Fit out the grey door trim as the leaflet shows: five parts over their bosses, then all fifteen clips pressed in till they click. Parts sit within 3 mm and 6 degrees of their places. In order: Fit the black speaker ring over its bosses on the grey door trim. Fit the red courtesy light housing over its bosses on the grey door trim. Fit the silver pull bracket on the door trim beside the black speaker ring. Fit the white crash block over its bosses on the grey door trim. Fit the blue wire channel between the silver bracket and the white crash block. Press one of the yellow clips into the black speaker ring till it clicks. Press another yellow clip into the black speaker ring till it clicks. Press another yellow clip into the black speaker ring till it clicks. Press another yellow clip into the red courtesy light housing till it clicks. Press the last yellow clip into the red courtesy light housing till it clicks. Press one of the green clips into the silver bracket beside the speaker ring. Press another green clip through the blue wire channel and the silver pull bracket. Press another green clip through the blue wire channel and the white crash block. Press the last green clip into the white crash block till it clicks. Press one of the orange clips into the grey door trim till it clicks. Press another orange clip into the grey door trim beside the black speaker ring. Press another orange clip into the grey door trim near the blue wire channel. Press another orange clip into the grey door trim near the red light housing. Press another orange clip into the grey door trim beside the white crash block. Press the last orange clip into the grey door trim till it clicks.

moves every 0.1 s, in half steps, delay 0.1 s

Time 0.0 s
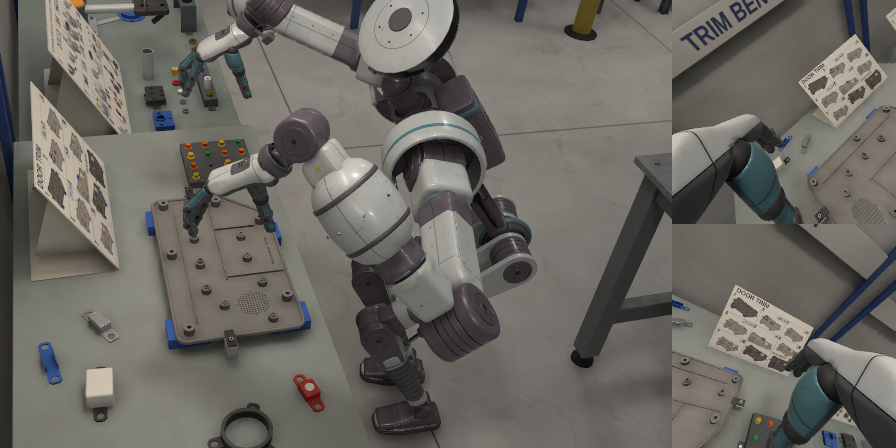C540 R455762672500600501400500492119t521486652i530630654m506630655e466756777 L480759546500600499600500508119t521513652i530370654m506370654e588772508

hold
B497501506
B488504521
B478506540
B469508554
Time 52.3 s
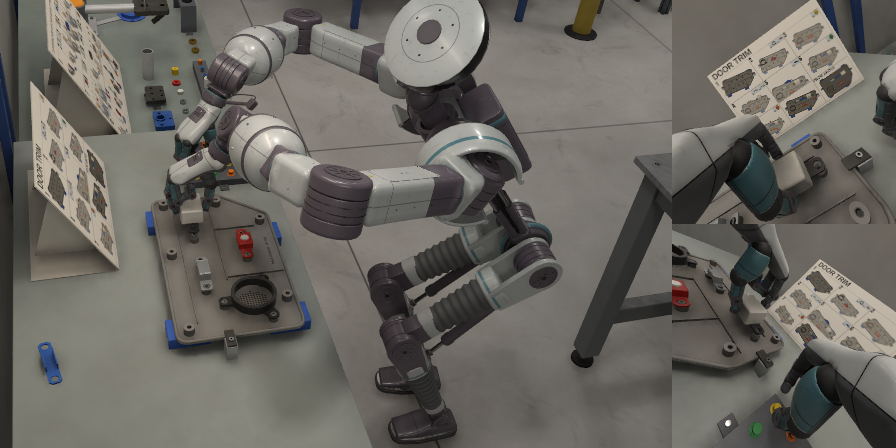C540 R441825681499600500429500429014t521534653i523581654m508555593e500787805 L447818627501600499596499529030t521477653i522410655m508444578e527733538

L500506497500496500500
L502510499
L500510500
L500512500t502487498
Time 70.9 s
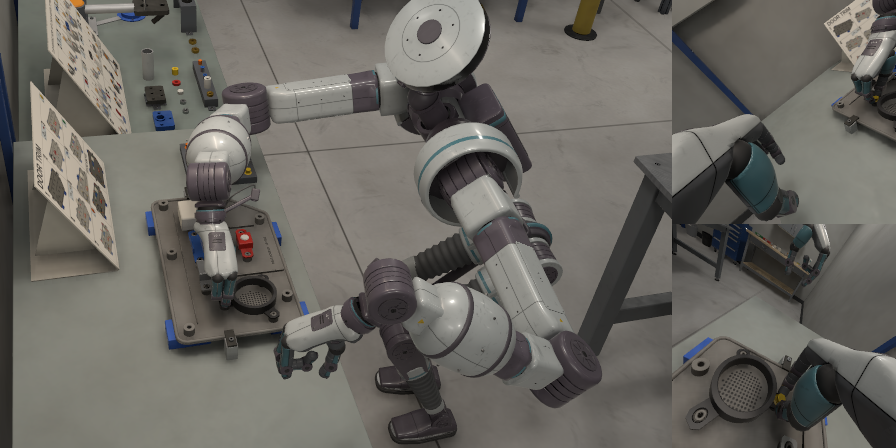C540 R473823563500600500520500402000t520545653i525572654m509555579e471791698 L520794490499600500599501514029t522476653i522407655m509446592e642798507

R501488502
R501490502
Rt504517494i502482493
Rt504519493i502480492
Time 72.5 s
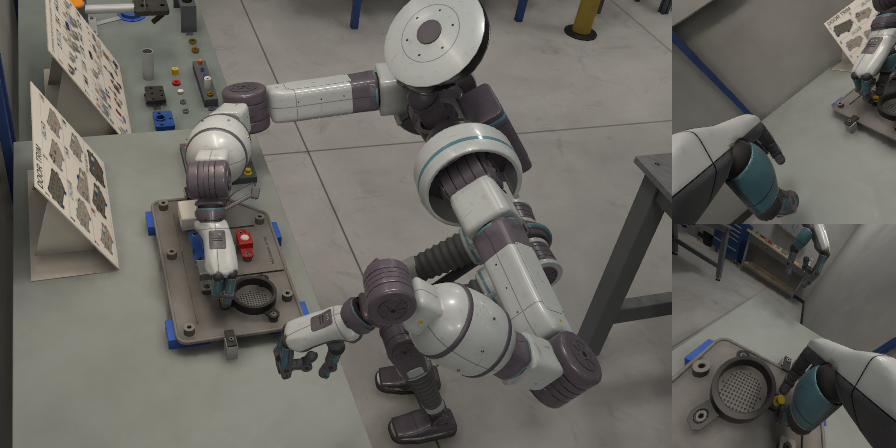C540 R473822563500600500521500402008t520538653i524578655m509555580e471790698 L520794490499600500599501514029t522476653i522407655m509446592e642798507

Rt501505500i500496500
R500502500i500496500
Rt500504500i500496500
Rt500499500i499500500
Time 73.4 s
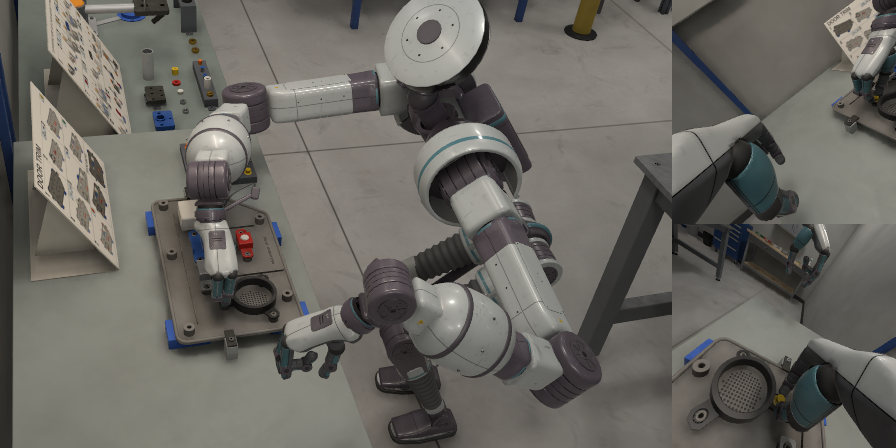C540 R473822563500600500521500402000t521543653i524574655m509554589e471790698 L520794490499600500599501514029t522476653i522407655m509446592e642798507

Rt500505499i500495499m500500496
Rm500500496
R500500500m500500496
R500494500i501495498e498490504
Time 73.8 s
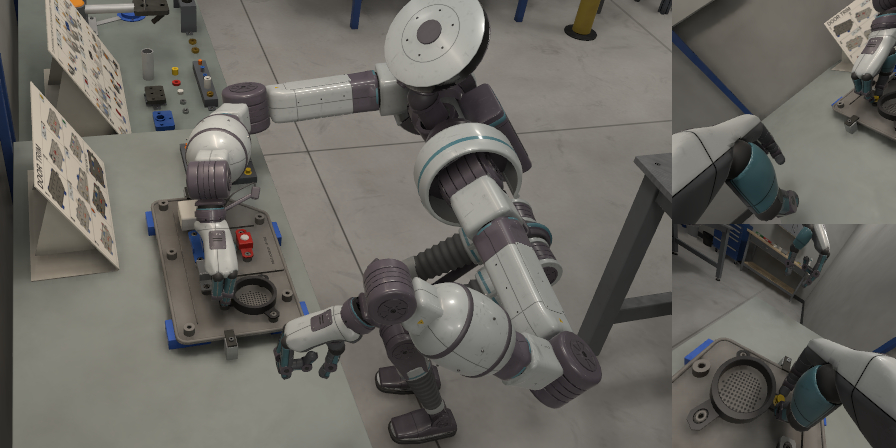C540 R473822563500600500521500402000t521543653i524574655m509554584e471790698 L520794490499600500599501514029t522476653i522407655m509446592e642798507

R500488500t501506498i501494498m500501497
R500484500
R500484500
R500496500
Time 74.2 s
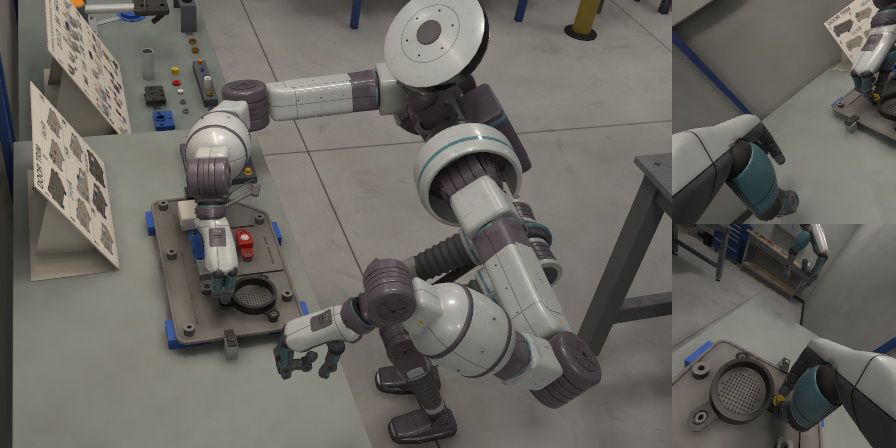C540 R473820563500600500521500402001t521543653i524573655m509555580e471788698 L520794490499600500599501514029t522476653i522407655m509446592e642798507

R500510500m500500499
R500518500
R498516501
R500510500i501494498
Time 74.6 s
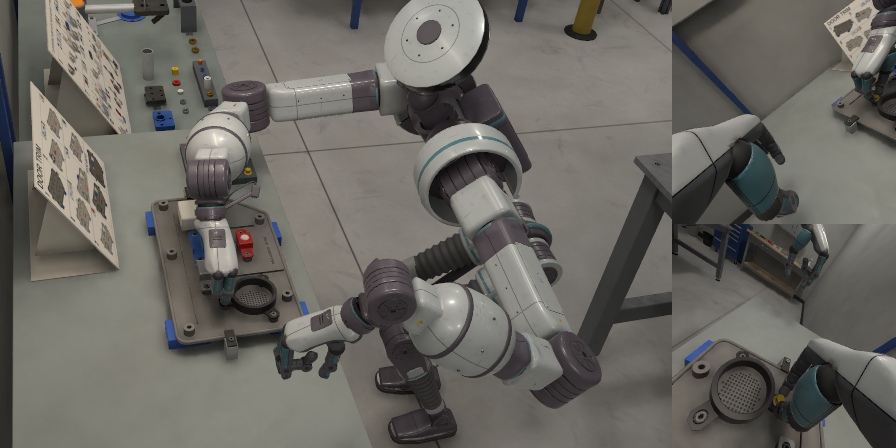C540 R473822563500600500521500402001t521543653i524573655m509555580e471789698 L520794490499600500599501514029t522476653i522407655m509446592e642798507

hold
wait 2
R500504500t502512497i502489497
R500510500t502519494i503482494m500500501
R500520500t502521493i503479493m500501500
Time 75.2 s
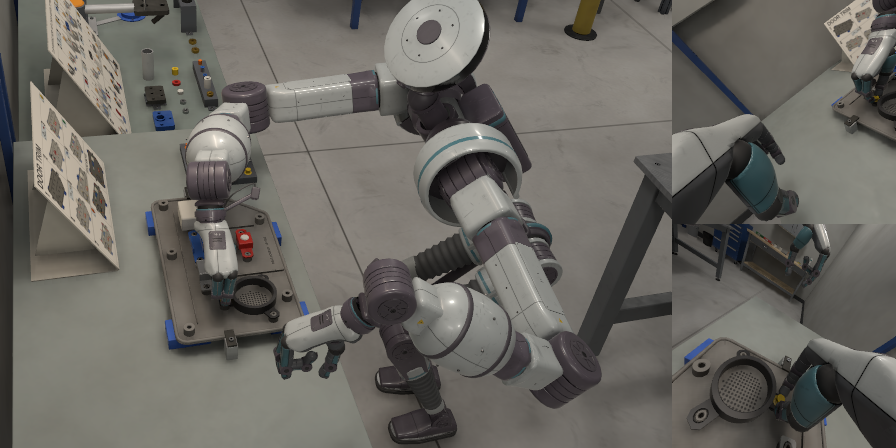C540 R473823563500600500521500402000t521544653i524573655m509555580e471790698 L520794490499600500599501514029t522476653i522407655m509446592e642798507

R500530500i503479492
R500530500m500500499
R500524503
R500512503
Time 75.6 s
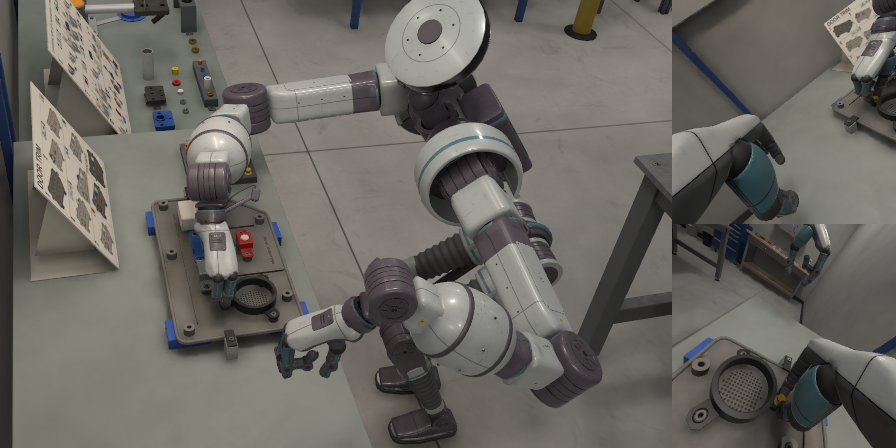C540 R473824563499600499521499402000t519545652i524571654m509556579e471791698 L521793490499600500599501514029t522476653i522407655m509446592e642798507

R500498503
R500492500e498486501
R501488502
hold
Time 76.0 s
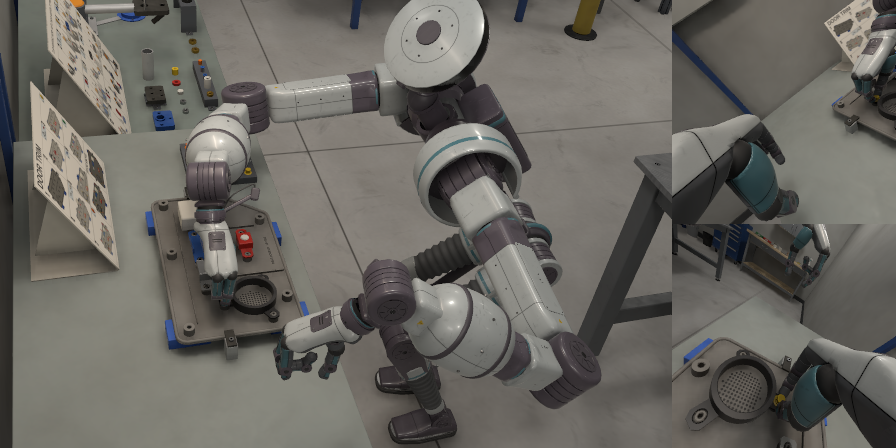C540 R473823563500600500521500402000t519545652i524572654m509556579e471790698 L520794490499600500599501514029t522476653i522407655m509446592e642798507

hold
R498498501
hold
Rt503516495i502485495
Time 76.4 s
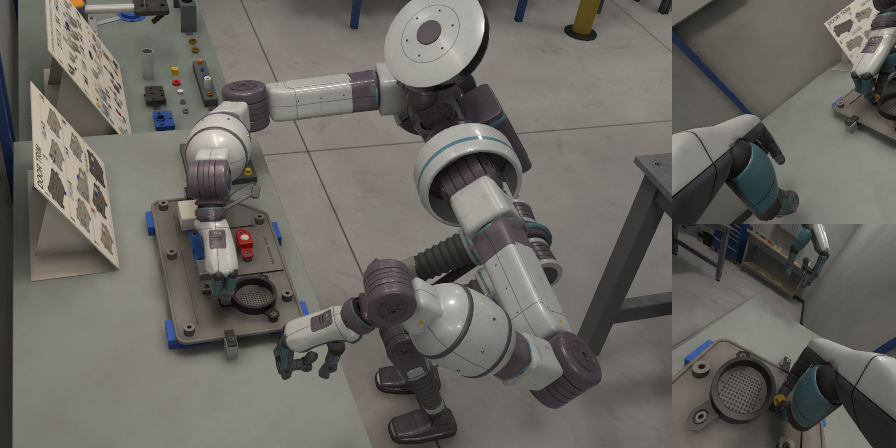C540 R473822563500600500521500402000t519545652i524572654m509556579e471789698 L520794490499600500599501514029t522476653i522407655m509446592e642798507

R501500502t501505499i501495499
R500502500t500499500i500500499
R498504501i500500499
Rt500499500
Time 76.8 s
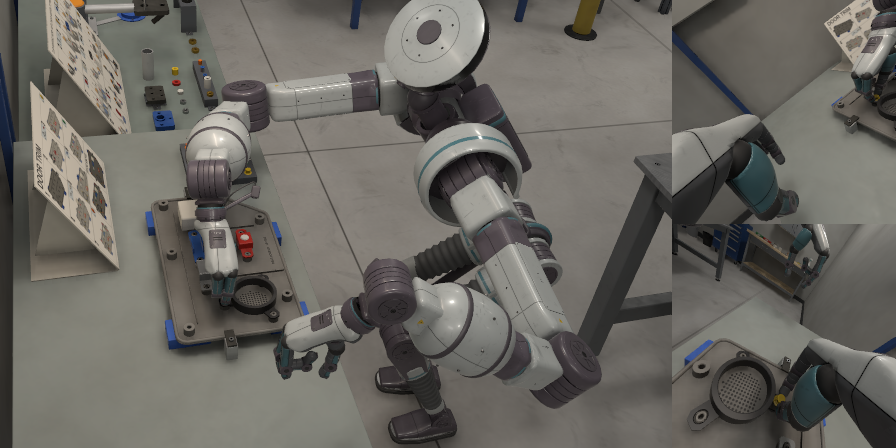C540 R473822563500600500521500402001t519543653i524573654m509556579e471789698 L520794490499600500599501514029t522476653i522407655m509446592e642798507

Ri500501500
Rt500497499i499502500
Rt501494500i499505501m500499503
Rt502495500i499505500m500497505
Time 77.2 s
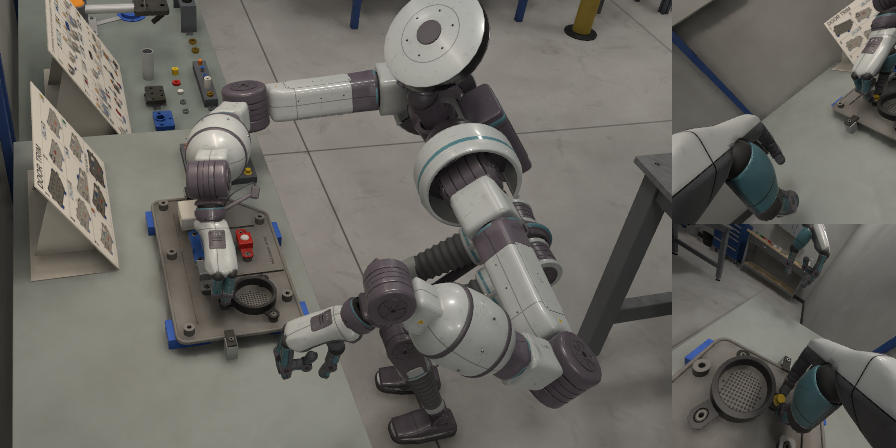C540 R473822563500600500521500402006t519540652i524576654m509555580e471789698 L520794490499600500599501514029t522476653i522407655m509446592e642798507

Rt502497501m500499509
Rt501502500i500499500m500500511
Rt501505501i500497501
R500502500
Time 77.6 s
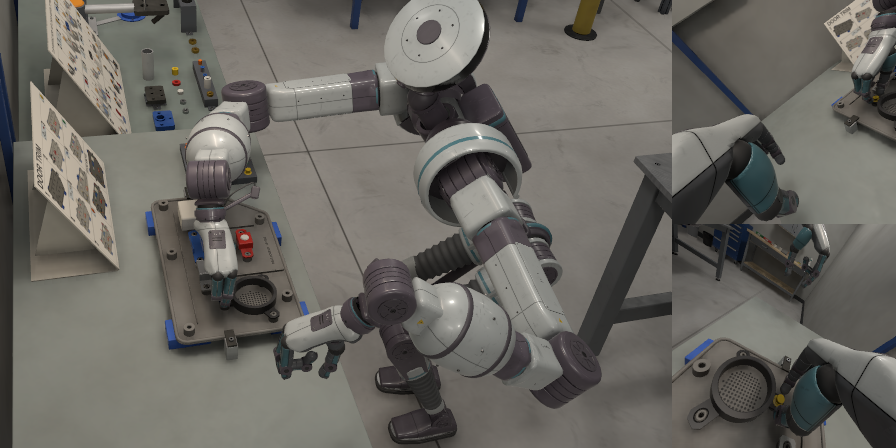C540 R473822563500600500521500402008t521538653i523579655m509554591e471789698 L520794490499600500599501514029t522476653i522407655m509446592e642798507

Rt501504500i501495500
Rt500506500i501494500
Ri501494500
Rt500502499i500497499
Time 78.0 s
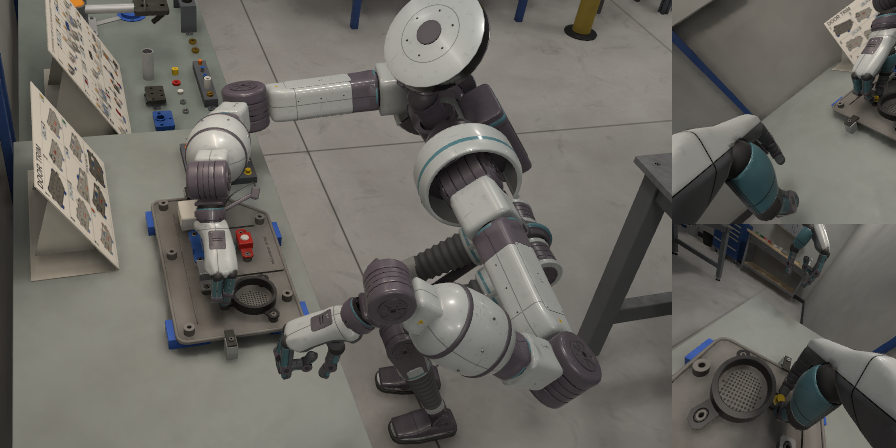C540 R473822563500600500521500402001t521543654i524574656m509554593e471790698 L520794490499600500599501514029t522476653i522407655m509446592e642798507

Rt501505498i501494498m500500497
Rt501506497i501493497m500499496
Rt501508498i501492498m500499496
Ri501492498m500500496
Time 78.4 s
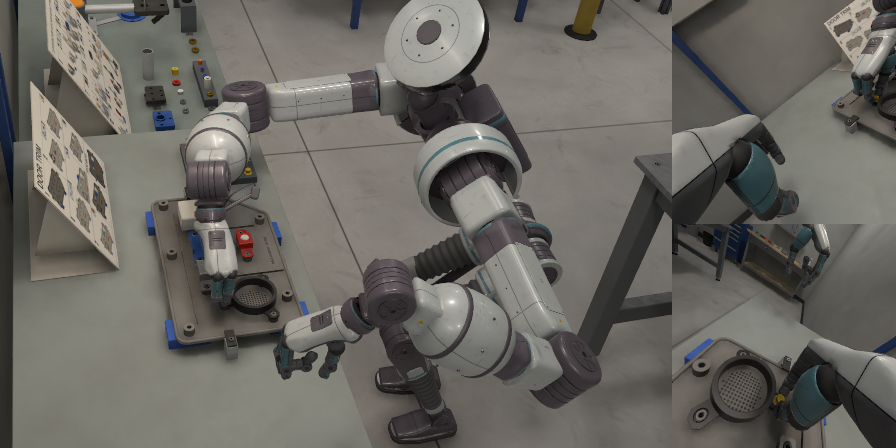C540 R473823563500600500521500402000t521544653i524573655m509553589e471790698 L520794490499600500599501514029t522476653i522407655m509446592e642798507

Rm500500496
Rm500500496
Rm500500496
R500498500m500500496
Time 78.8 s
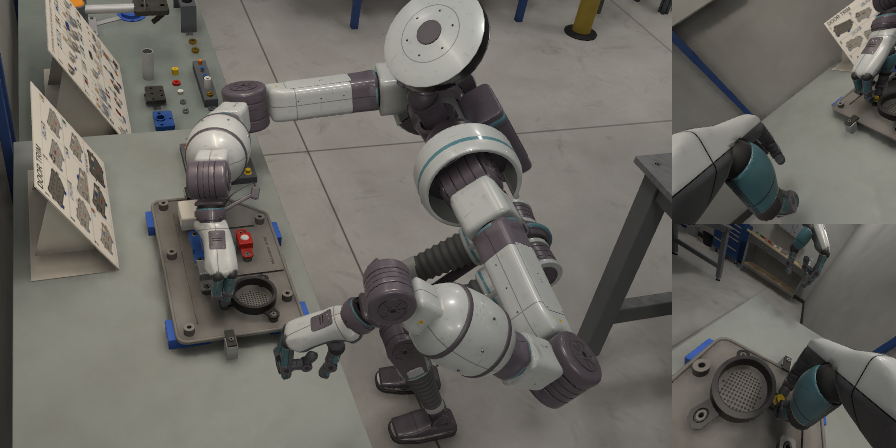C540 R473822563500600500521500402000t521544653i524574655m509554585e471790698 L520794490499600500599501514029t522476653i522407655m509446592e642798507

R500494500m500500496
R500488500
R500484500m500501498
R500486500
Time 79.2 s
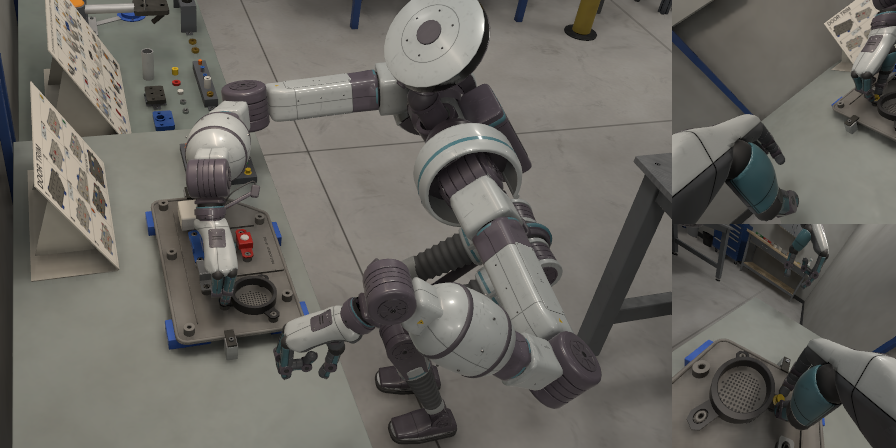C540 R473821563500600500521500402000t521544653i524573655m509554580e471789698 L520794490499600500599501514029t522476653i522407655m509446592e642798507

R500496500
R500510500m500501499
R500518500
R500518500
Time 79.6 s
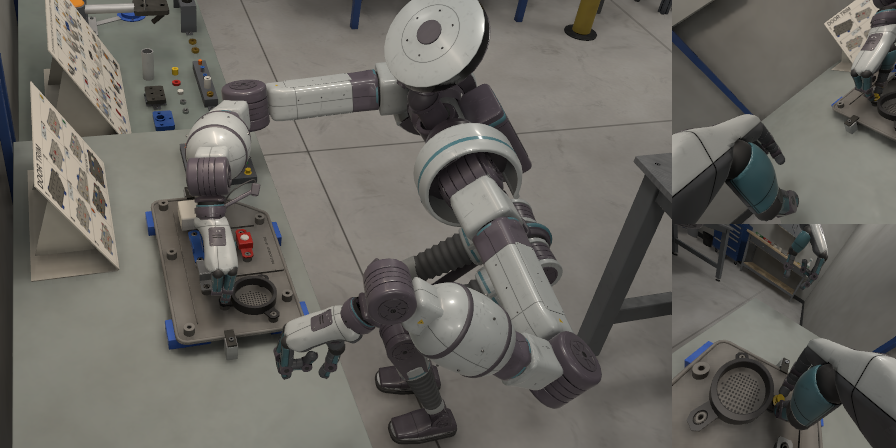C540 R473821563500600500521500402000t521544653i524573655m509555579e471789698 L520794490499600500599501514029t522476653i522407655m509446592e642798507

R500510500
hold
hold
R500504500t501514496i502486495m500500501
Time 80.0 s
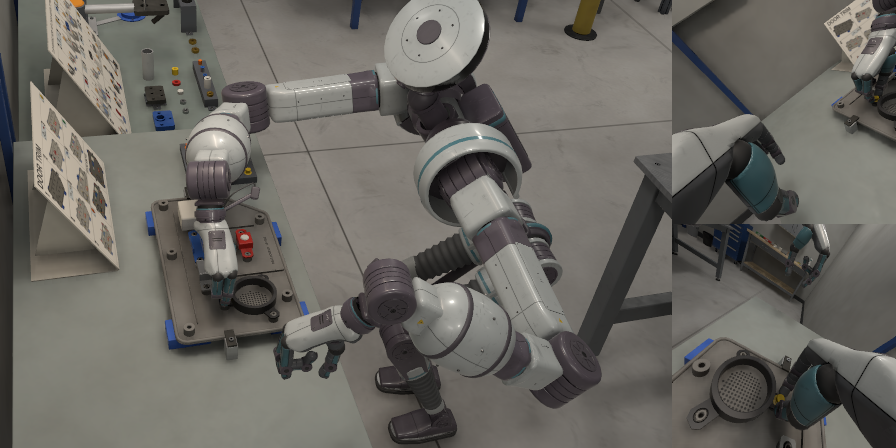C540 R473823563500600500521500402000t521544653i524573655m509556579e471790698 L520794490499600500599501514029t522476653i522407655m509446592e642798507

R500510500t502522492i504478491m500500502
R500522500t503525491i505475490m500500501
R501534502
R501534502m500500499
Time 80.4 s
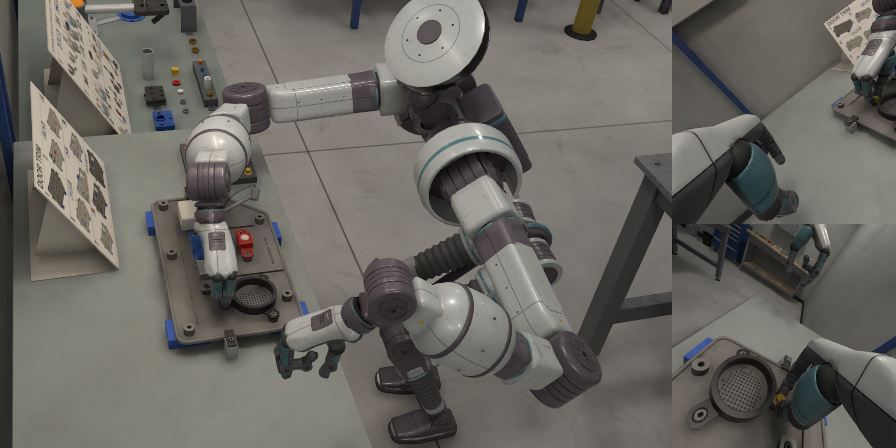C540 R473824563499600500521500402000t519546653i527572655m509555580e471791698 L521793490499600500599501514029t522476653i522407655m509446592e642798507

R502530503
R501514502
R502500503e498488501
R502492503
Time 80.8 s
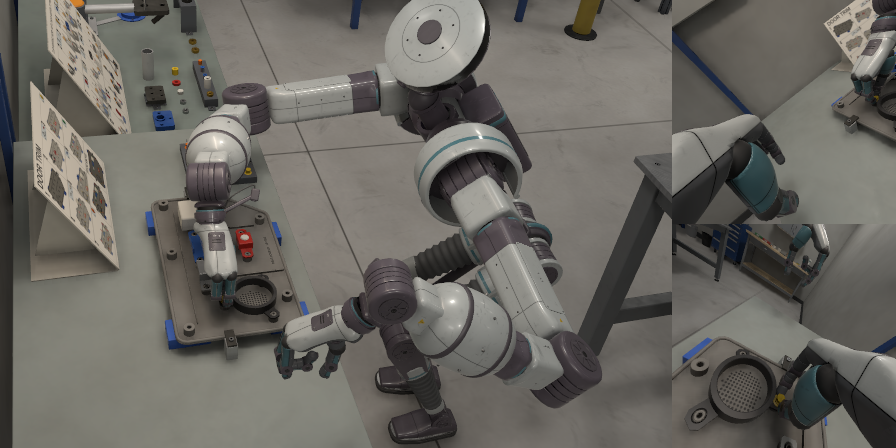C540 R473823563500600499520499402000t517547652i530571655m509555579e471791698 L521794490499600500599501514029t522476653i522407655m509446592e642798507

R502488503
R501488502
hold
hold
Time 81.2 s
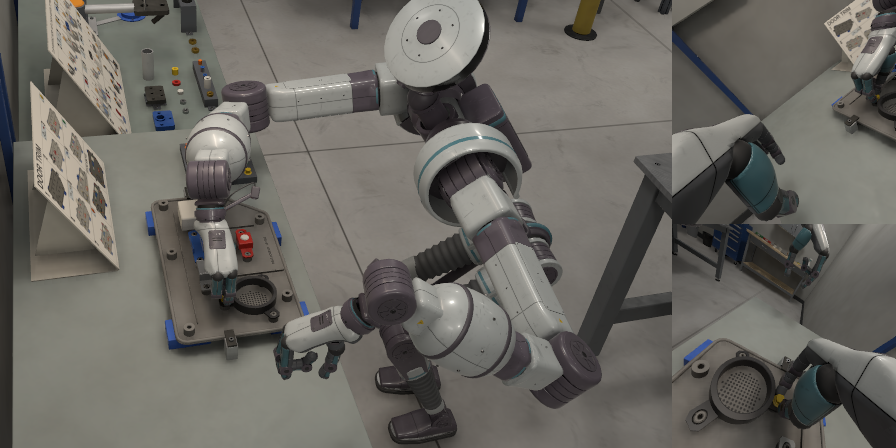C540 R473822563500600500521500402000t516548652i530571655m509555579e471789698 L520794490499600500599501514029t522476653i522407655m509446592e642798507

hold
Rt506516494i498480492
Rt502506498i499494498
R500500503t501500500i501500500
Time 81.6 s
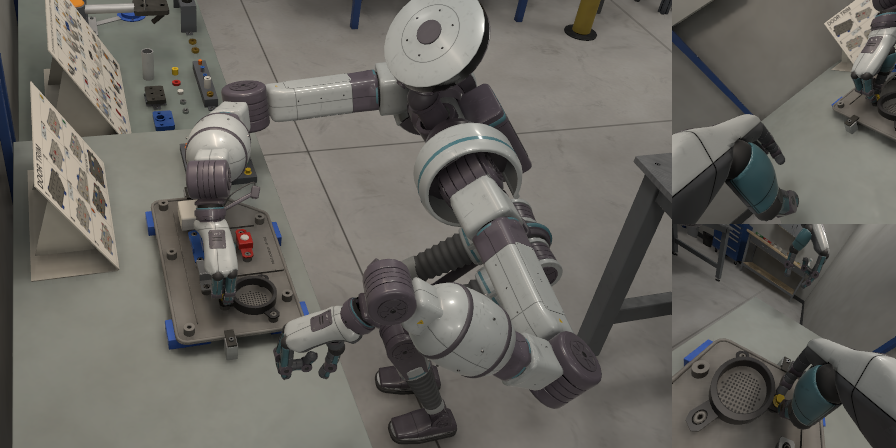C540 R473822563500600500521500402000t516546652i528571655m509555579e471789698 L520794490499600500599501514029t522476653i522407655m509446592e642798507

Rt501500500i502501500
Ri501500500
Rt500499500i501500500
Rt500497500i501502500
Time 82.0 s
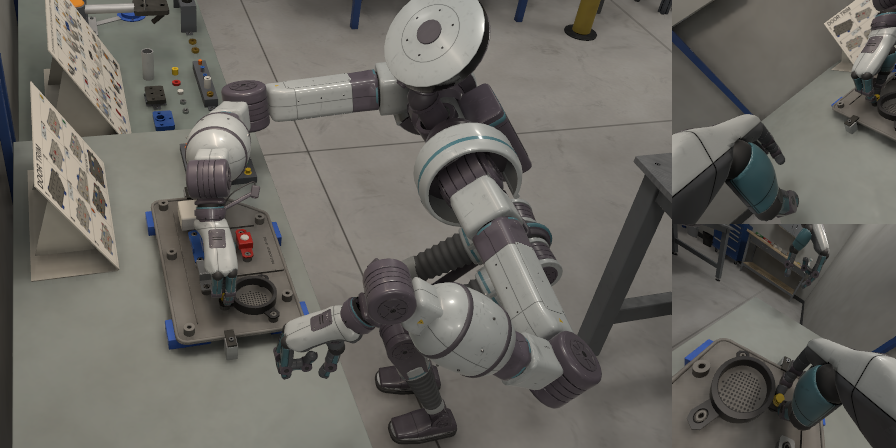C540 R473822563500600500521500402000t516546652i530574656m509555579e471789698 L520794490499600500599501514029t522476653i522407655m509446592e642798507

Rt502491500i499507499m500499504
Rt504490500i496510499m500500507
Rt504493501i495506500m500500507
Rm499500507
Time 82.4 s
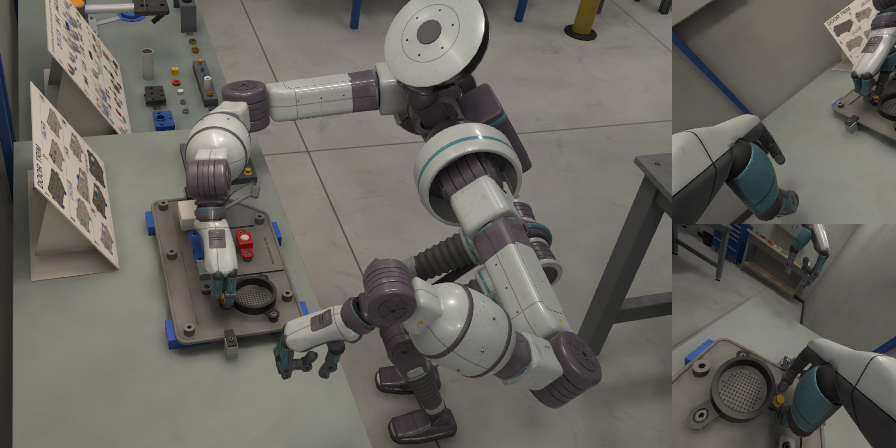C540 R473822563500600500521500402011t519537652i528582655m509555585e471789698 L520794490499600500599501514029t522476653i522407655m509446592e642798507

Ri497499500m499499506
Rt501500500i497499500m500499505
R503500500i498499500m500500503
R506502501
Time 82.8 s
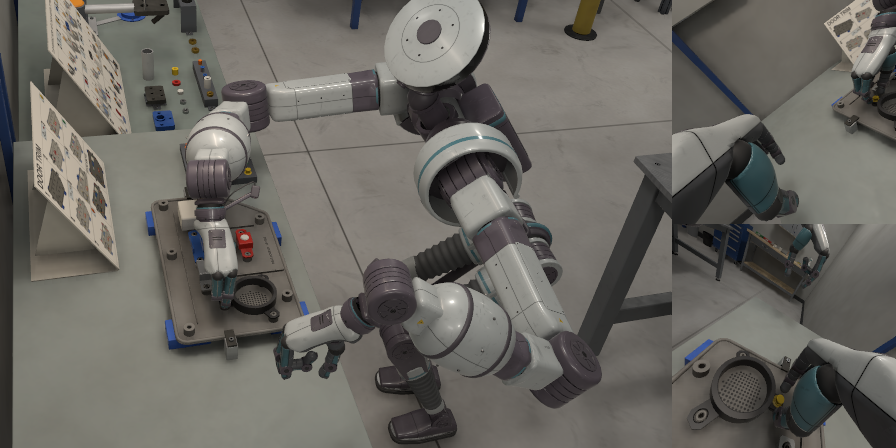C540 R473822563500600500521500402013t521535653i523582655m509554592e471789698 L520794490499600500599501514029t522476653i522407655m509446592e642798507

hold
hold
hold
R503502500t500503500i500496500
Rt500505500i500494500
